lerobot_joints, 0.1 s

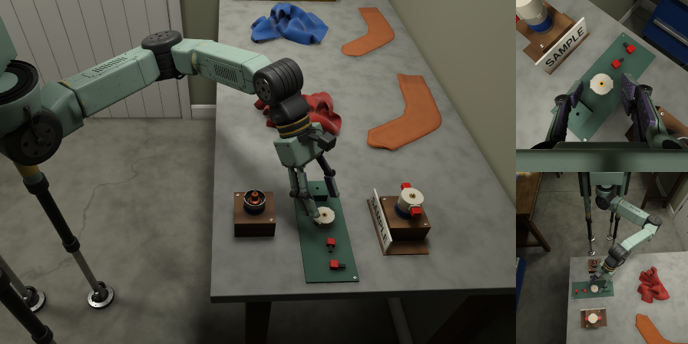R joints -53 88 74 106 89 71 -3, 796 -94 63, 37 -44 -82, -77 -64 0, 62. Torso joints 570. Base. Camera 621 -600 683, 6 68 -73, 100 -5 4
{"j1.pos": -53.4, "j2.pos": 87.9, "j3.pos": 74.1, "j4.pos": 106.3, "j5.pos": 89.4, "j6.pos": 70.7, "j7.pos": -3.0, "grip.pos": 52, "t1.pos": 569.8, "forward.pos": 0.0, "left.pos": 0.0, "turn_left.pos": 0.0}

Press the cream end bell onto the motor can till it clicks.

{"j1.pos": -53.3, "j2.pos": 87.6, "j3.pos": 74.5, "j4.pos": 106.3, "j5.pos": 89.8, "j6.pos": 70.4, "j7.pos": -3.1, "grip.pos": 52, "t1.pos": 569.8, "forward.pos": 0.0, "left.pos": 0.0, "turn_left.pos": 0.0}
